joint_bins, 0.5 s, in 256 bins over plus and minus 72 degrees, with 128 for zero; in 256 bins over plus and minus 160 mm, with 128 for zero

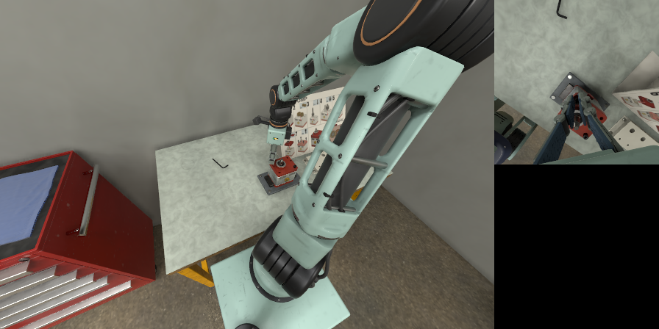R joints 67 22 47 119 -21 48 -62, 389 -183 135, 0 1 -100, 81 -59 0, 11. Torso joints 379. Base. Camera -9 104 661, 59 -25 -76, -39 -92 0

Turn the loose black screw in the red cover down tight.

115 125 112 127 135 127 189 47 128 128 128 128
